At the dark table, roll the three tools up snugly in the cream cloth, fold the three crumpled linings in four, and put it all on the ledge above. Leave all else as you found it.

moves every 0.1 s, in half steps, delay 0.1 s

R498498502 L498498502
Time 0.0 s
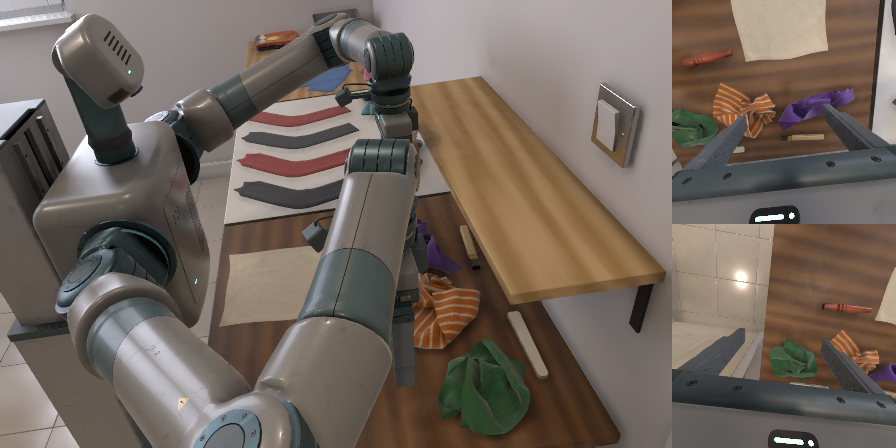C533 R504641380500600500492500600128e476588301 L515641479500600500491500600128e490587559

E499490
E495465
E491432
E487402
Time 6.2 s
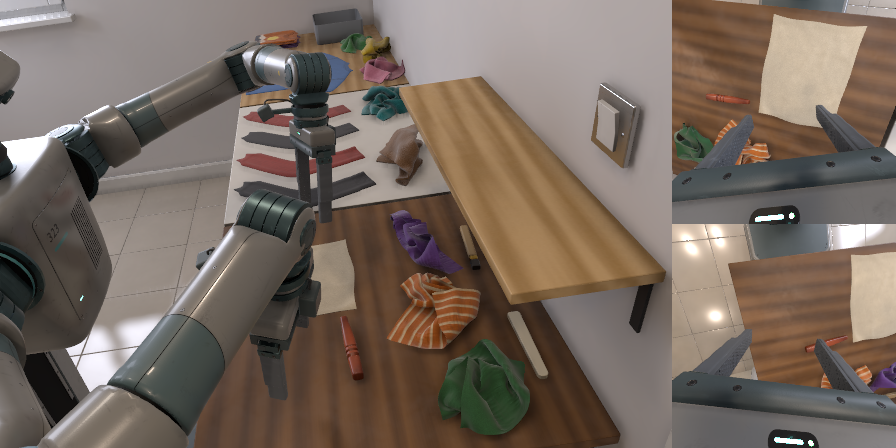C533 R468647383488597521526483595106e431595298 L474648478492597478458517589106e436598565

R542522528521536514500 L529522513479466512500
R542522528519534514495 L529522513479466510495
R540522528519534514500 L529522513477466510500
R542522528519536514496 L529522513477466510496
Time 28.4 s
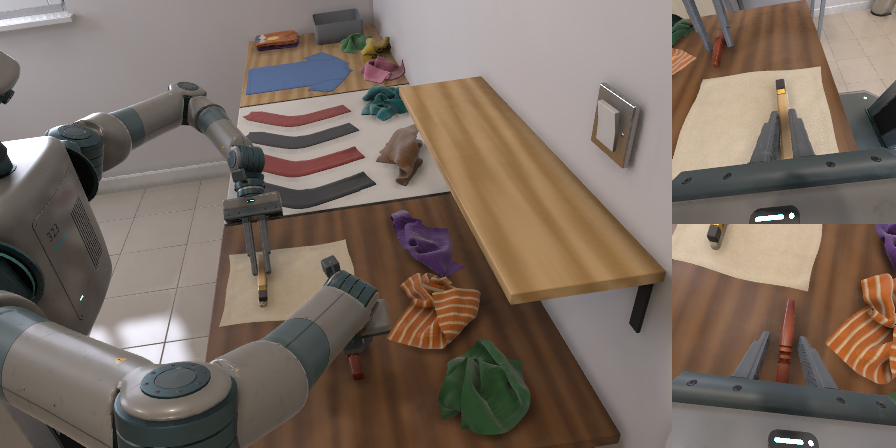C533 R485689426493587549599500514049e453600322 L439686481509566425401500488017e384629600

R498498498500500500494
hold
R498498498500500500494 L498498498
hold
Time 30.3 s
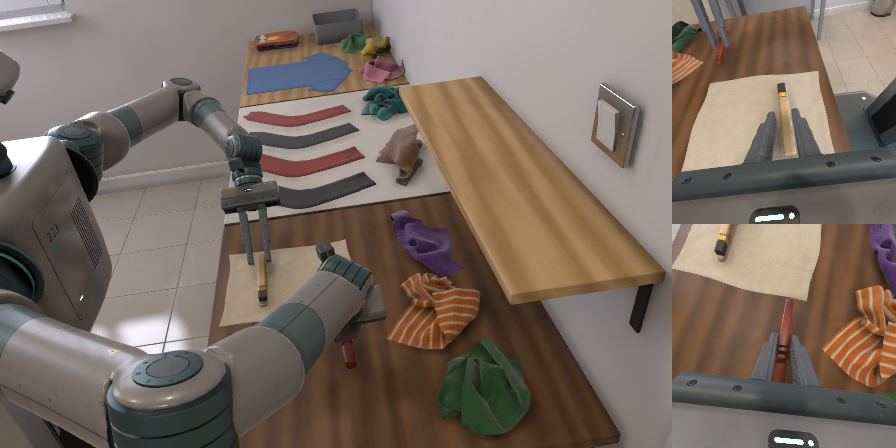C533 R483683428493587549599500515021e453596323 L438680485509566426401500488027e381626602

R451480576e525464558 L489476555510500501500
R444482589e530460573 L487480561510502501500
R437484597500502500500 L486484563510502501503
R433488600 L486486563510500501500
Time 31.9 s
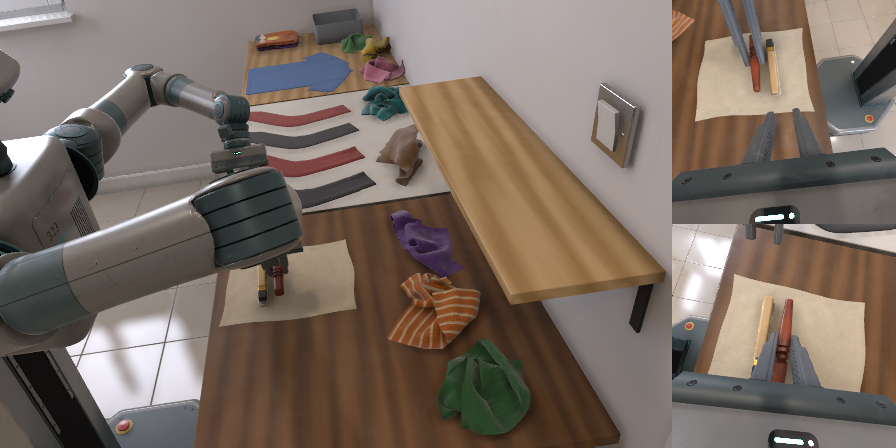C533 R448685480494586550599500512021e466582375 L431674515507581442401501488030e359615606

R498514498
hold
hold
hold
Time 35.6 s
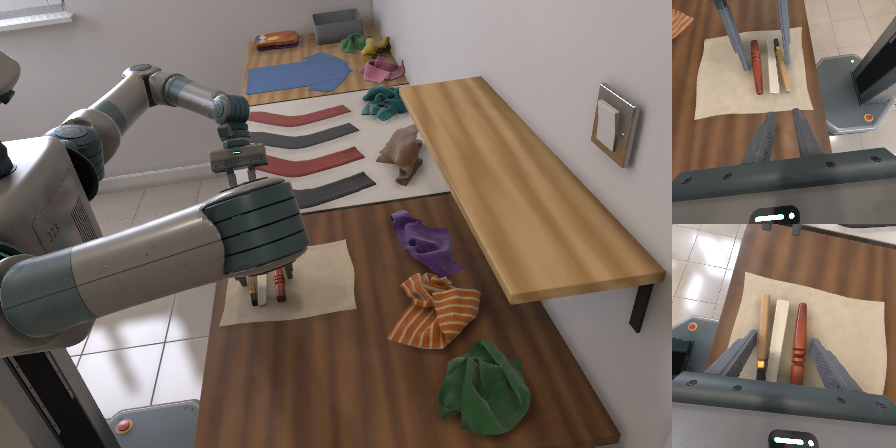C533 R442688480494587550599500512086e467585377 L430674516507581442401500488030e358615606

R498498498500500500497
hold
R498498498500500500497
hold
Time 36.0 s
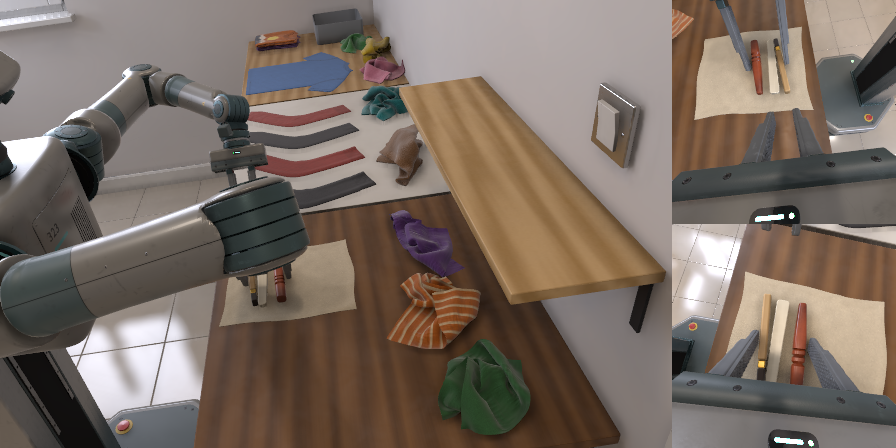C533 R442688480494587550599500512083e467585377 L430674516507581442401500488030e358615606

R498498498500500498497
hold
R498498498500500500497
hold
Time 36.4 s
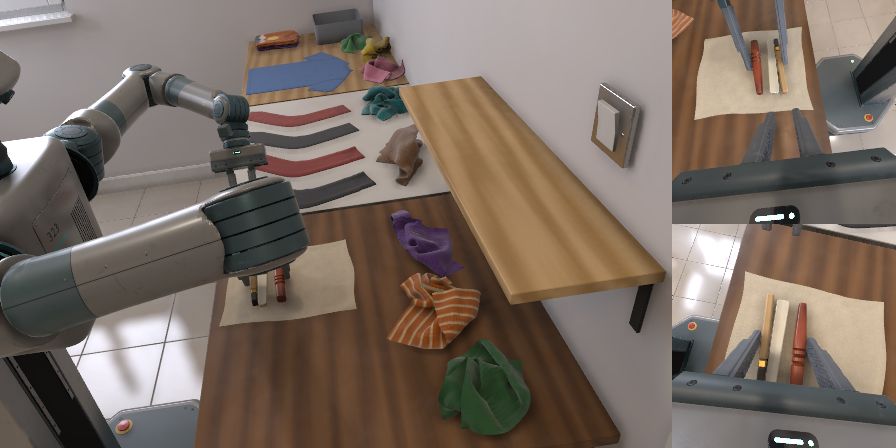C533 R442688480494587550599500512074e467585377 L430674516507581442401500488030e358615606

R498498498500500500497
hold
R498500500500500500497
hold
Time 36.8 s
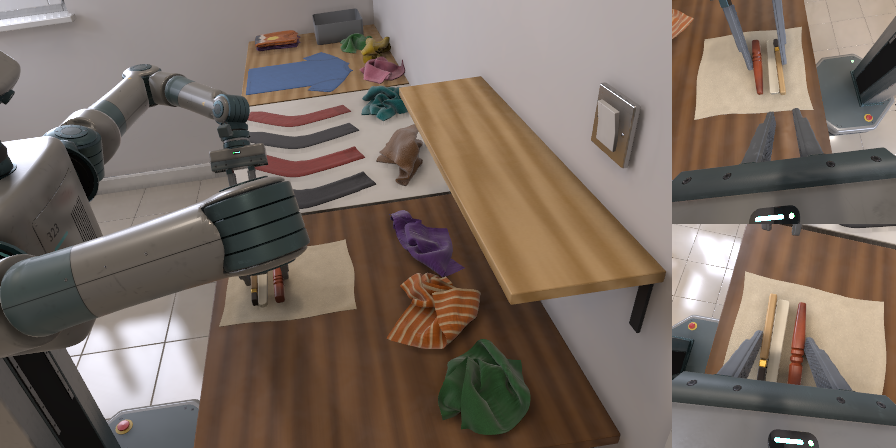C533 R442688480494587549599500512068e467585377 L430674516507581442401500488030e358615606

R498500498500500500497
R498498498e500496504
R498498498500500500497e500496504
Re500496504
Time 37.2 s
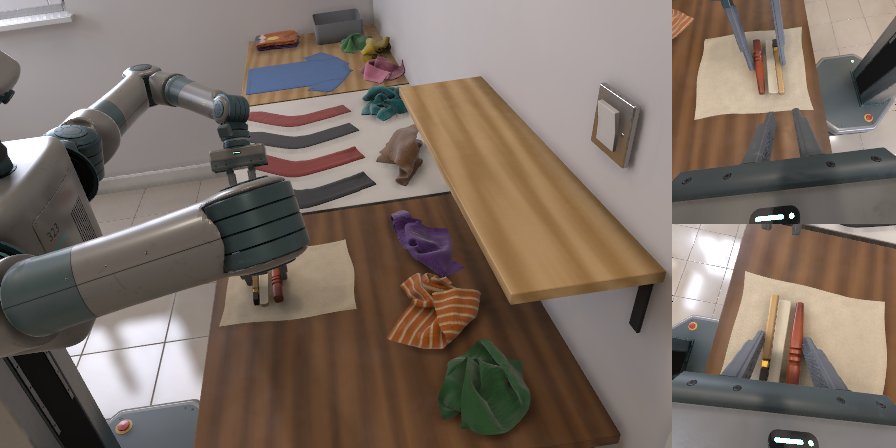C533 R442688480494587549599500512062e467585377 L430674516507581442401500488030e358615606

R498498498500500500497
hold
R498498498500500500497
hold
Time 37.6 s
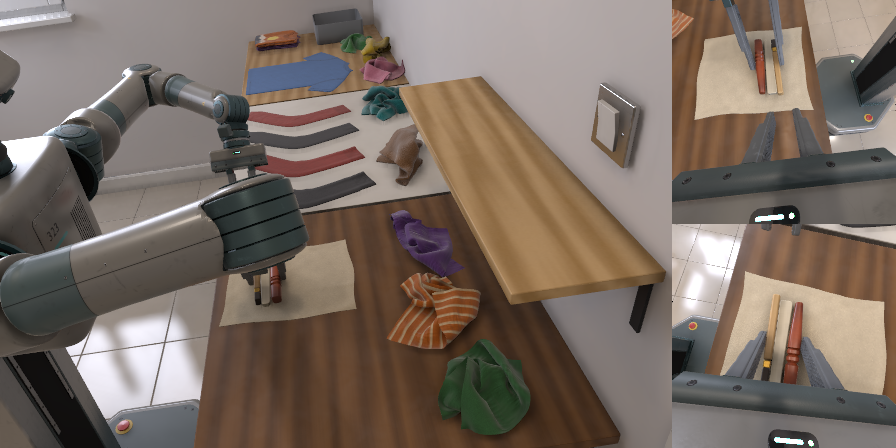C533 R442688480494587549599500512057e467584378 L430674516507581442401500488030e358615606

R498498498500500498497
hold
hold
hold
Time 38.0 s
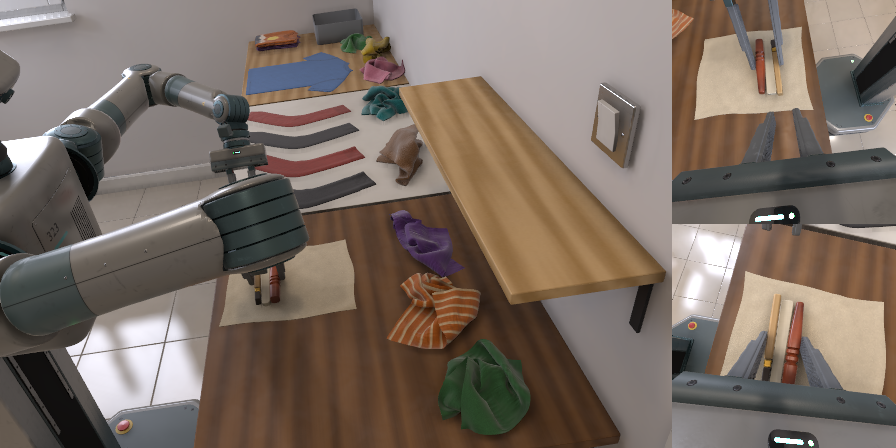C533 R442688480494587549599500513056e467584378 L430674516507581442401500488030e358615606

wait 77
R498500500502500500512
hold
hold
R498498498
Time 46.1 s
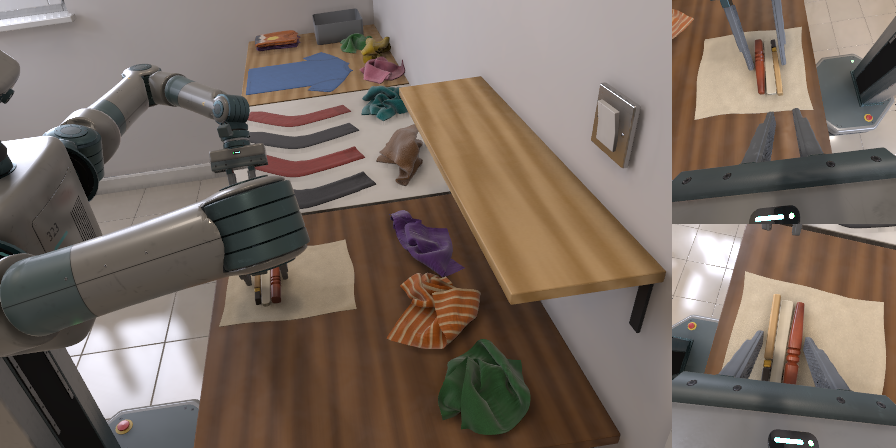C533 R442688480494587550599500512068e467585377 L430674516507581442401500488030e358615606

hold
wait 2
R498496498 L498496498
R498490498e499486506 L498488498e504490500
R498476498e499472506 L498476498e504476500
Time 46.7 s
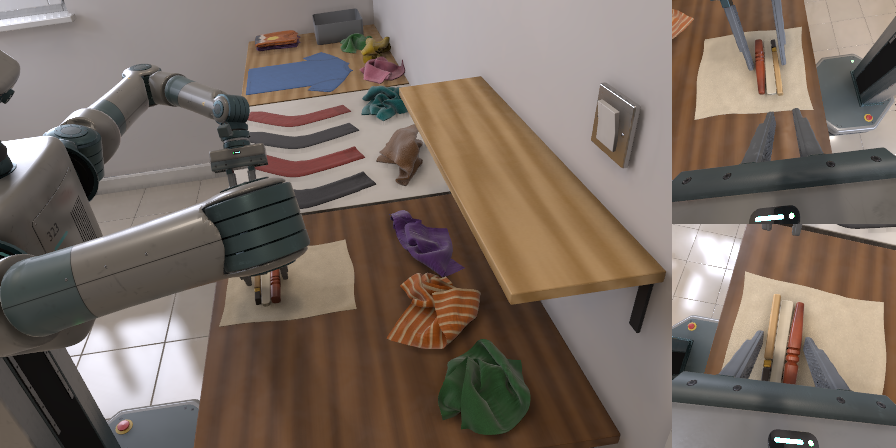C533 R442688480494586550599500512068e467585377 L430674516507581442401500488030e358615606

R498460498e499458506 L498460498e504460500
R498446498e500446504 L498446498e504448500
R498434498e498436502 L498432498e504440500
R498426498e496430502 L498424498e504438500
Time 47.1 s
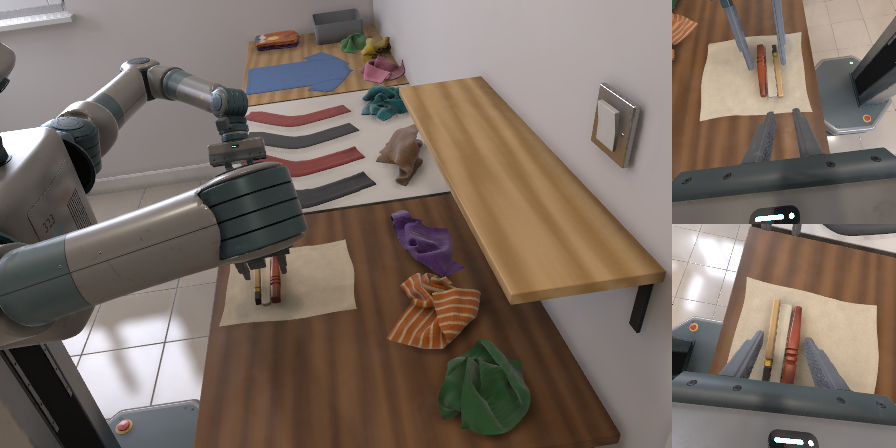C533 R442683480494586550599500512068e467579377 L430669516507581442401500488030e358610606

R496430498e498434502 L498430498e504440500
R496436498e500440502 L498436498e504442500
R498438500e500442504 L498440498e504442500
R498440500e500444504 L498440498e504442500
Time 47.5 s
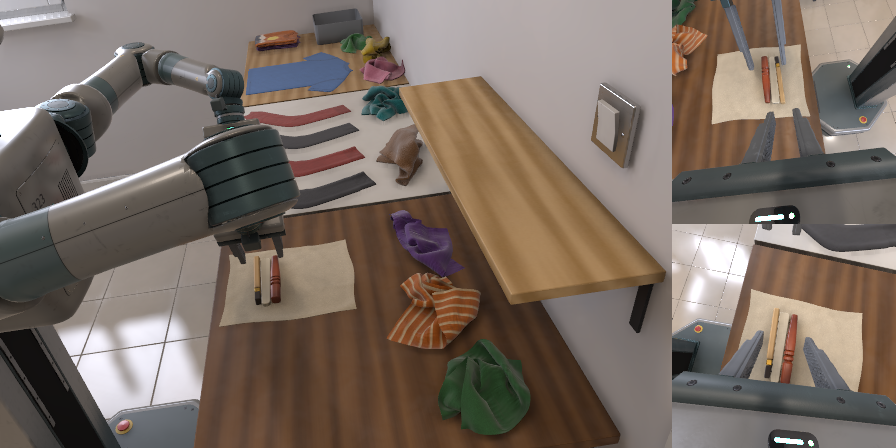C533 R442672480494587550599500512068e466568377 L430657516507582443401501488030e358600606

R498442498e500444504 L498442498e504444500
R498444498e500444504 L498442498e504444500
R498444498e500446502 L498444498e504446500
R498446498e500450502 L498446498e504448500
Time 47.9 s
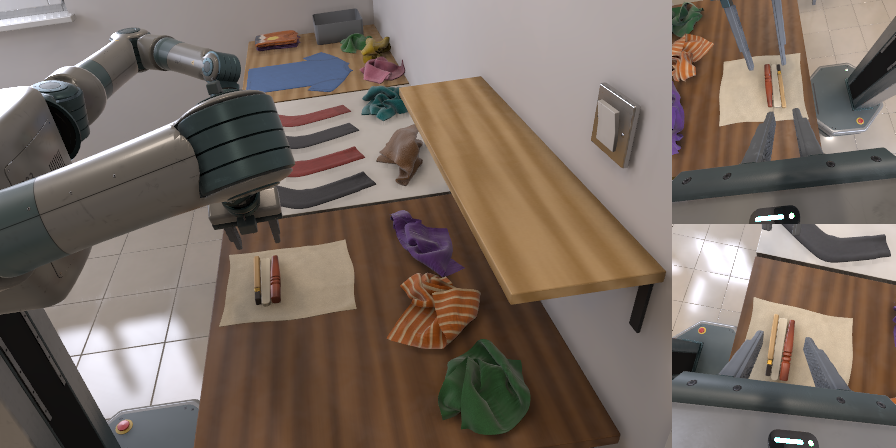C533 R442662480494586550599500512068e466558377 L430648516507581443401500488030e358590606

R498448498e500450502 L498448498e504450500
R498452498e502454504 L498450498e504452500
R498460498e504460504 L498460498e504452500
R498474498e504476504 L498474498e504466500
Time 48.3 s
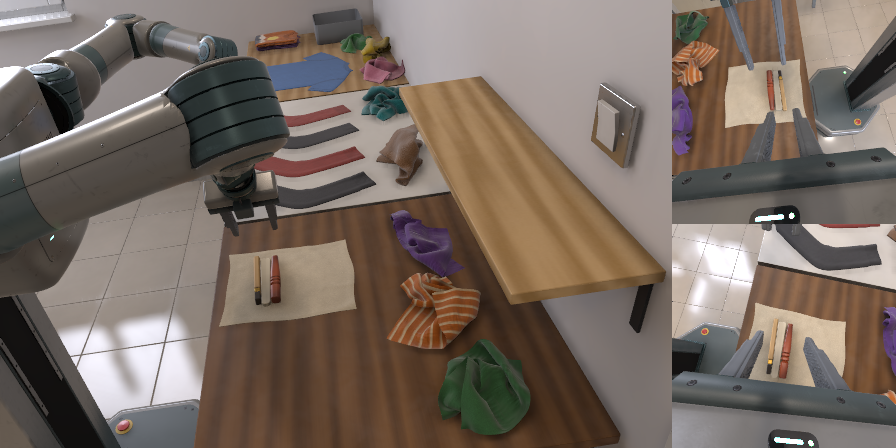C533 R442654480494586550599500512068e466550377 L430640516507581442401500488030e358582606

Re501488506
hold
hold
hold
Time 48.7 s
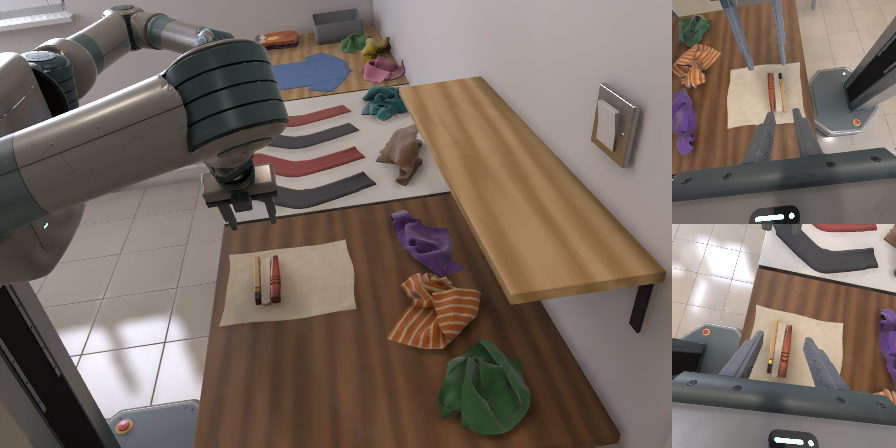C533 R442651480494587550599500512068e467547378 L430637516507581442401500488030e358577606

hold
B498500500
B488500500
B472500500
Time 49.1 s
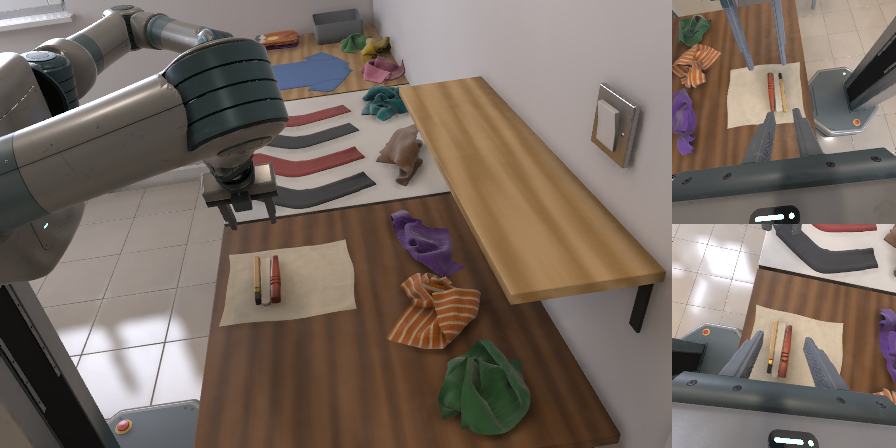C533 R442651480494586550599500512068e466547378 L430637516507581442401500488030e358577606

B460500500
R484492497 B457500501
B464500501
B479500500
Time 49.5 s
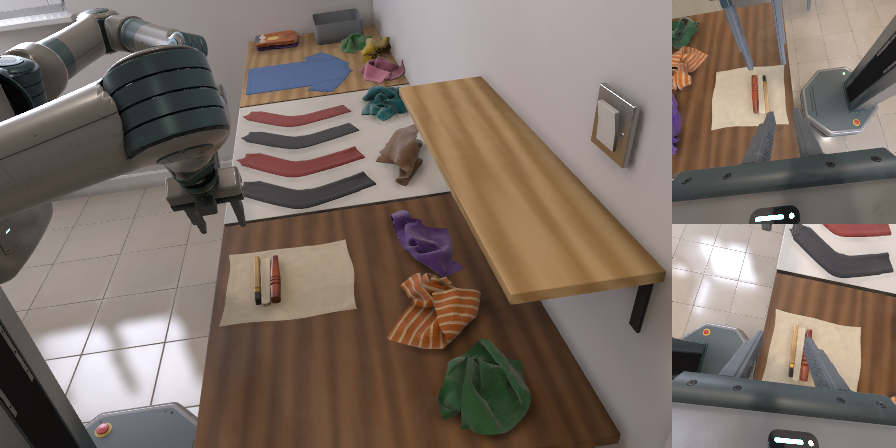C533 R424650478494586550599499513068e452547376 L412636514508581443401501488030e342577605

hold
L514504499
hold
hold
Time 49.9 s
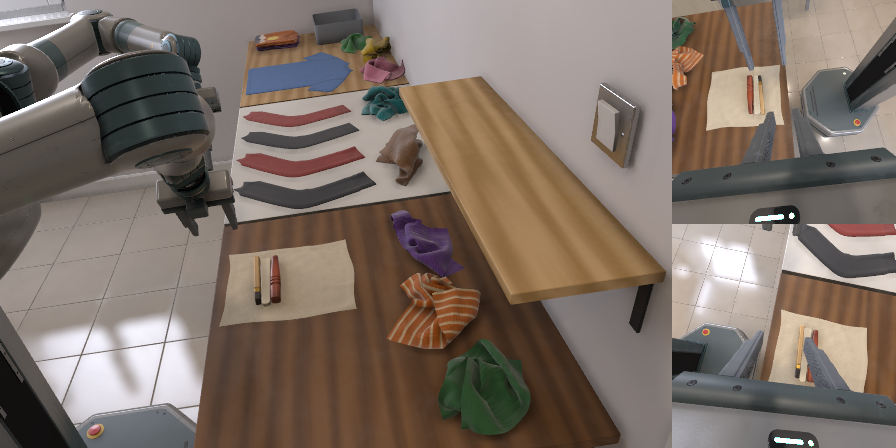C533 R423651478494586550599500512068e447547376 L411637514507581442401500488030e338578604

hold
hold
hold
hold
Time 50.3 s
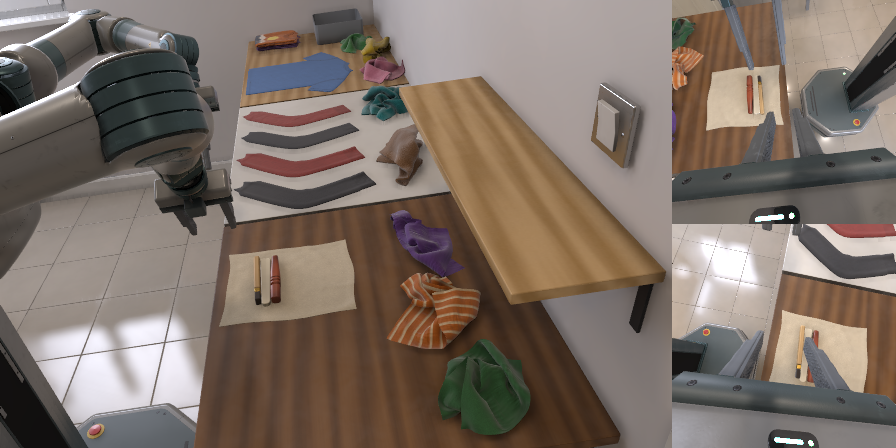C533 R421651478494586550599499513068e447547376 L410636514508581443401501488030e338577604

hold
hold
hold
R497504494500504500500 L498506496502496500500
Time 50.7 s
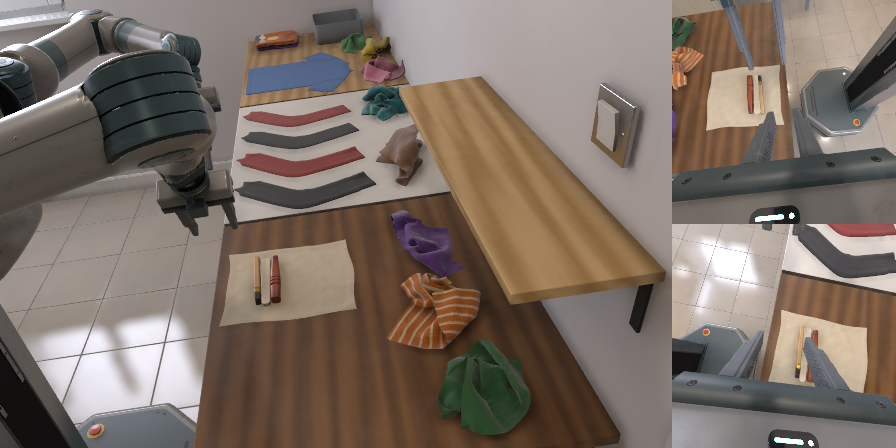C533 R422651478494586550599500512068e447547376 L410637514507581442401500488030e338577604

R501510490498510500496 L503514492502490502500
R503520486498518502500 L507528489504484502500
R504528480496524502496 L511538485506478503500
R502538474496532502500 L514552483508472505500
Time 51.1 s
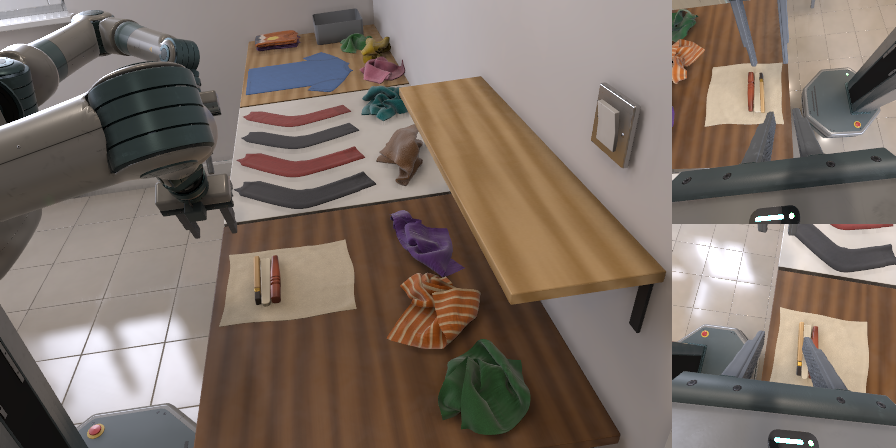C533 R422653477497587549600500506060e448549375 L411640513510582444402500482030e339578604

R503544470494538501496e513566487 L516562481510466505503
R505548468494542503500e511568491 L516570479509462507500
R507550468494544503496 L518572478509460507500
R507552468492544503500 L518572478509458507500
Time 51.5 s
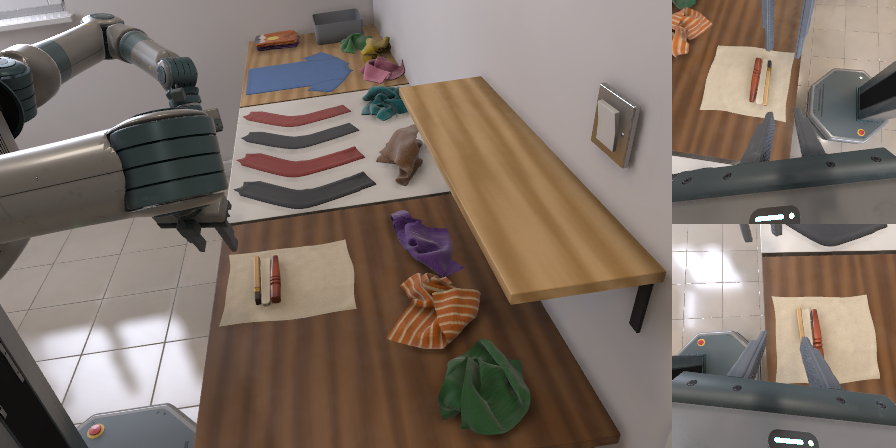C533 R423660472505589546599502485052e450560372 L414650510517585451407498464033e343580604

R505552466492544503496 L518572478512458505500
R505550466492544503500 L520572478512458505500
R505552466492544501496 L520572476512460505500
R507552466492544501500e501560508 L520570478510460505500
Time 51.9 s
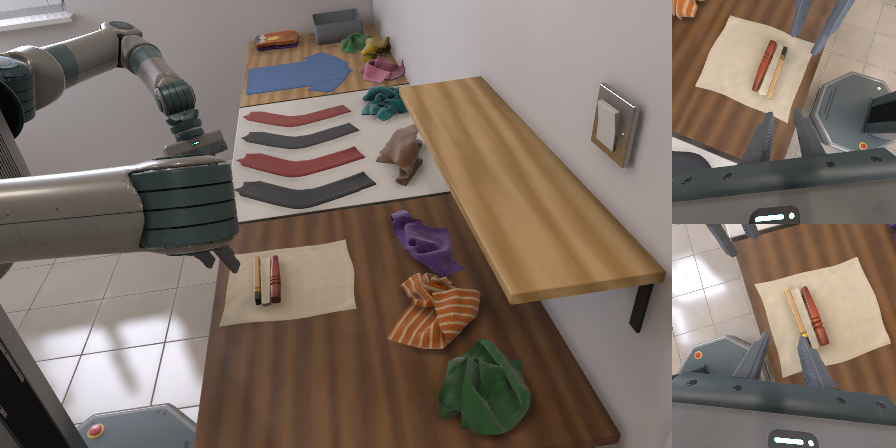C533 R425669467514591540592503461044e451572372 L417663507524589461418497443033e352586602

R507552466494544501496e499556510 L520572478509460507503
R507552466494544503500e497556510 L518572478509458507500e575560467
R505550466492542503497 L518572478511458507500e578562463
R505546468492538503500 L516564479510462505500
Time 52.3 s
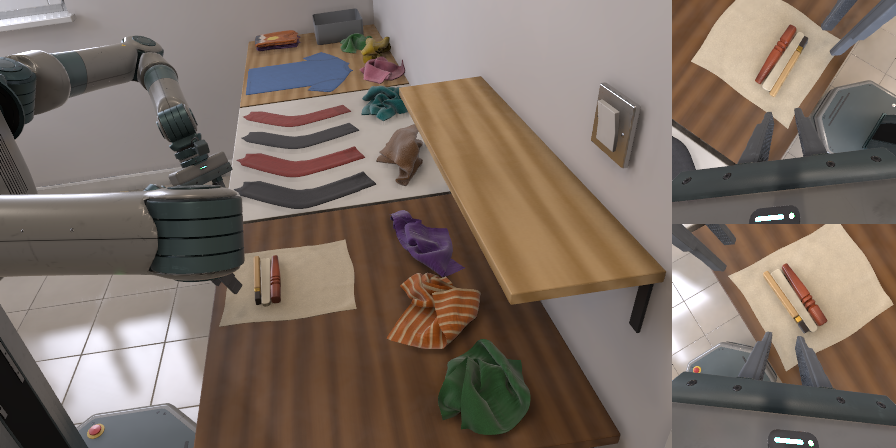C533 R426677463521592533581502442040e451582373 L420673504527591470430497428036e364595598

R504538472494534501500 L514554483510468505500
R502530480496526502500 L509542487506476503500
R501522484496520500500 L507530489506482503500
R501514490498512500500 L505518492
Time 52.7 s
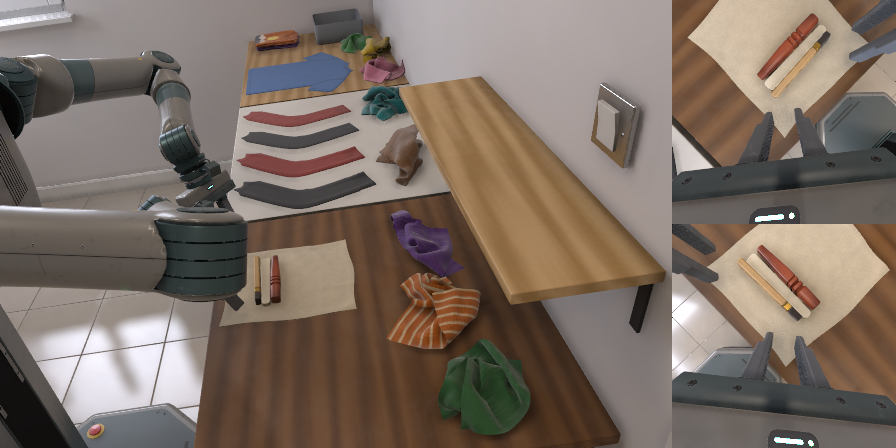C533 R427684458525594524567501426037e450590374 L423684501529594481447499415036e373604592

L501508494502494500500
L500502498
hold
hold
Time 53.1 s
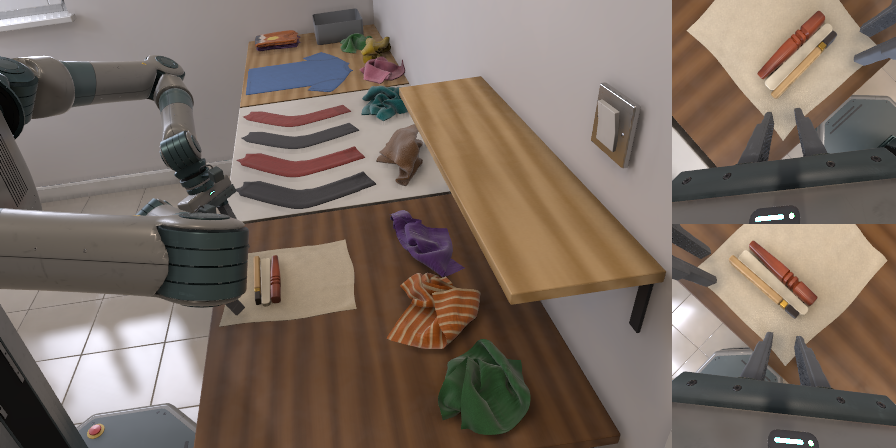C533 R427686457526594522564500423037e449592374 L424686501530594483450500413036e376607590

R498502498 L498502498
R498508498 L498508498
R498512498 L498512498
R500514498 L500514500
R500514498 L500514500
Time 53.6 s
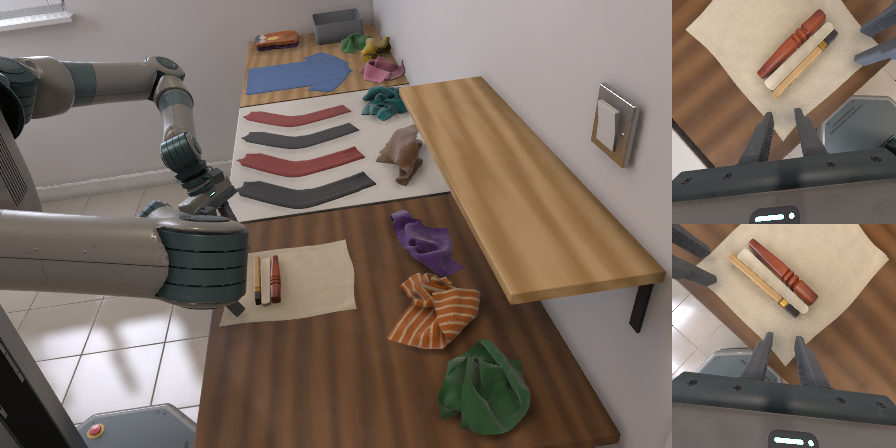C533 R427687457526594522564500423037e449593374 L424687501530594483450500413036e375608590

R500512498 L500514500
R498508498
L498504498
hold
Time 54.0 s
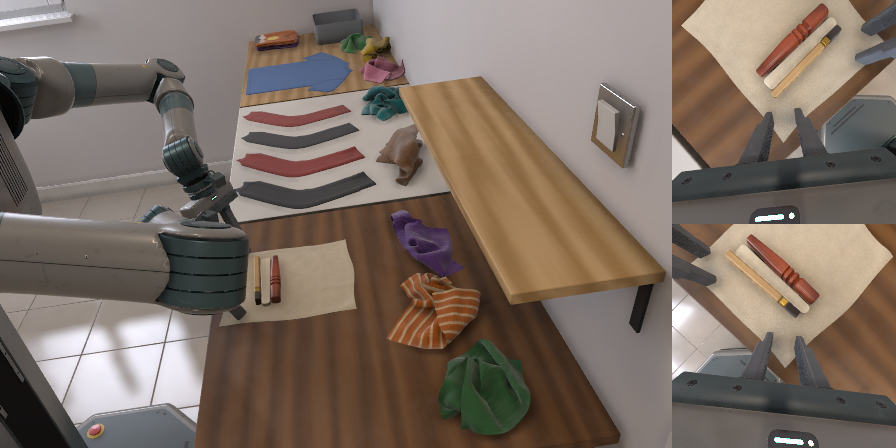C533 R427689457526594522564500423037e449595374 L424689501530594483450500413036e375609590

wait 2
R498500500
L500500498
R500502500 L500502498
L500504496
L500504496
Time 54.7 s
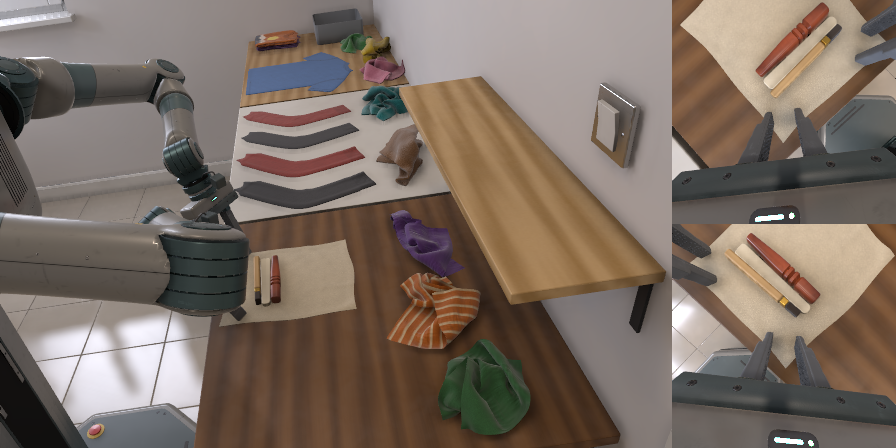C533 R427690457526594522564500423037e449596374 L424690501530594483450500413036e375609590

R498500498500500500497
R500502500500500500493 L500504498500500500495
R500502502 L500504496
R502502504500500500496 L500502496500500500495
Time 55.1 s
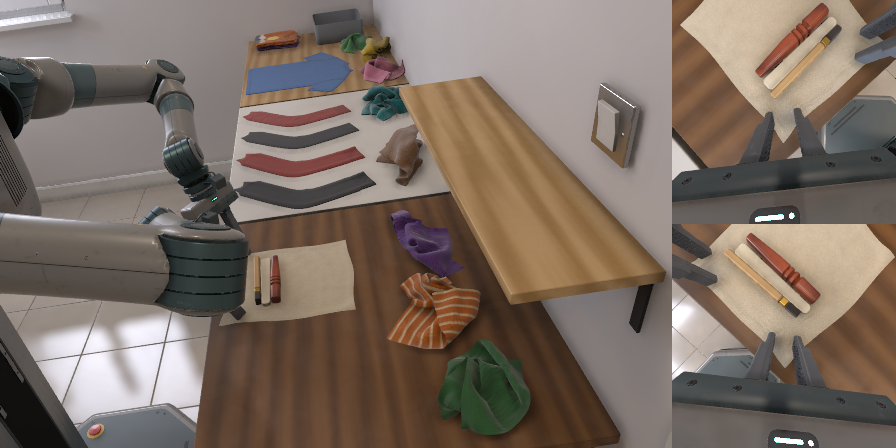C533 R427690457526594522564500423030e449596374 L424690500530594483450500413031e375609590

L503502494
R502500504500500500496 L503502494500500500495
R502500504 L503502492
R502500504500500500495 L503502492500500500496
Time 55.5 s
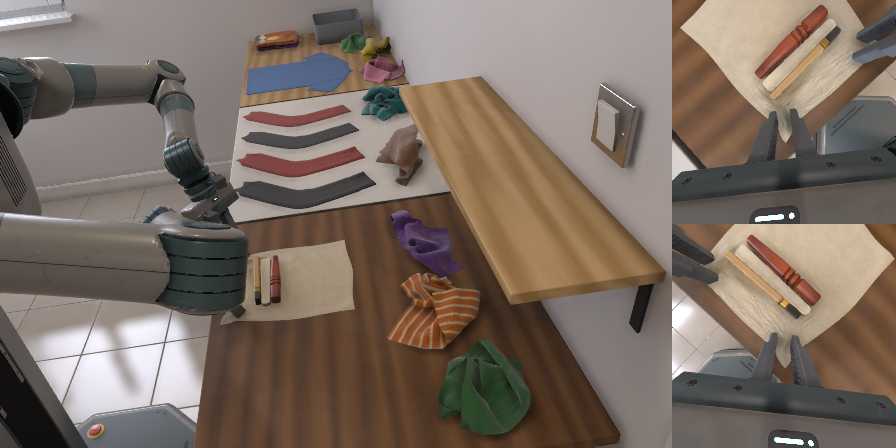C533 R428690458526594522564500423022e449596375 L424690500530594483450500414021e376610589

R502500504
R502500504500500500495 L503502494502500500495
R501500506 L503502494
R502500504500500500497 L503502494500500500497
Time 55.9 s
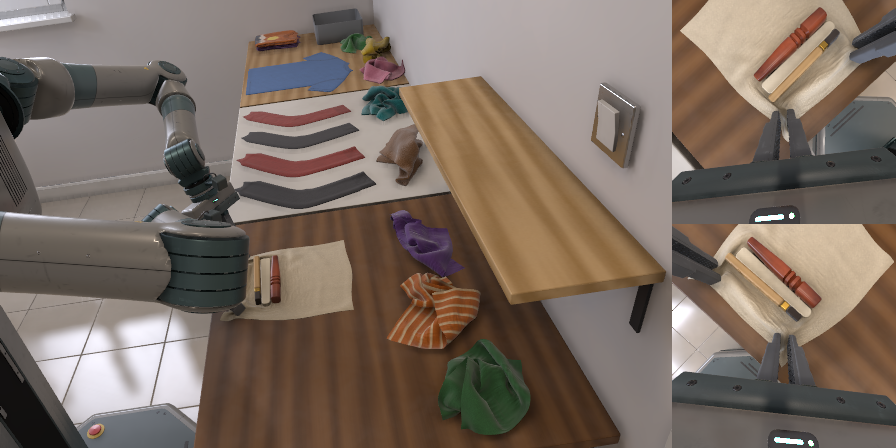C533 R428690459526594522564500423012e449596376 L425690499530594483450500414013e377610589

R502500504 L503502494
R502500504500500500497 L503502494500500500497
R501502506 L503502492
R502500504500500500495 L503502492500500500497
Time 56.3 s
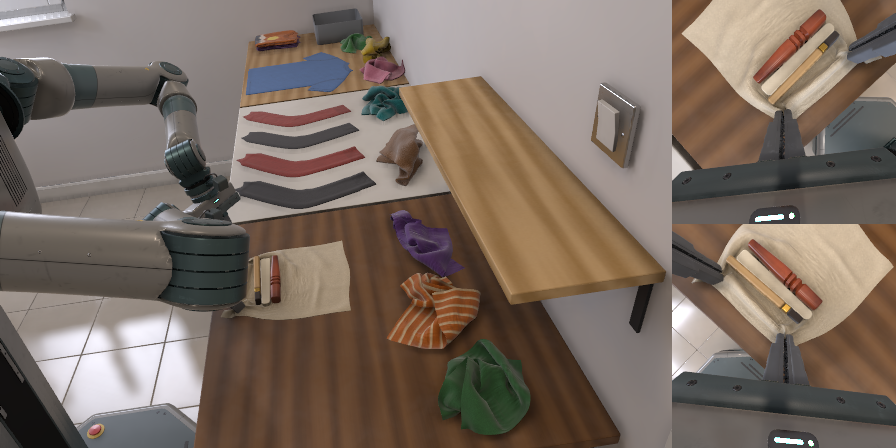C533 R428690460526594522564500423003e449596376 L426690498530594483450500414003e378611588

R502500504 L503500492500500500500
L503500494
R500502502 L503502494500500500504
L500502496
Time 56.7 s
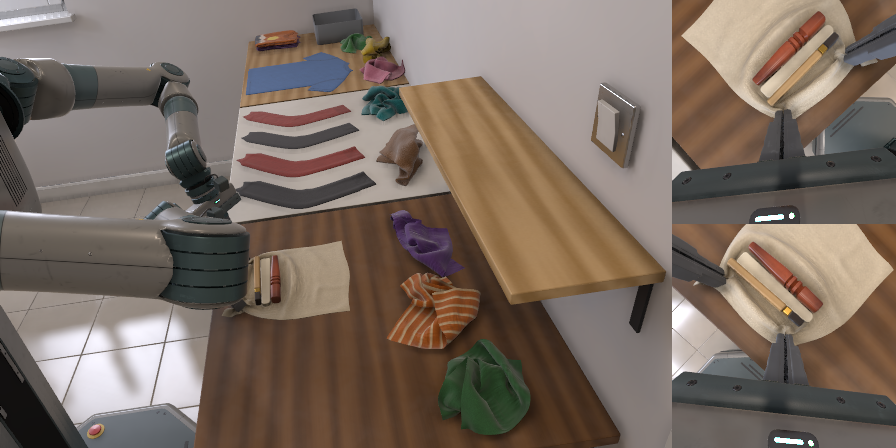C533 R429690461526594521564500423002e449596377 L426690497530594483450500414002e379611588

hold
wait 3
R500496498502500502500 L500496498500500504490
R500488498501500506500 L500490498499500508500
R503480494501498512500 L502480500499500512500
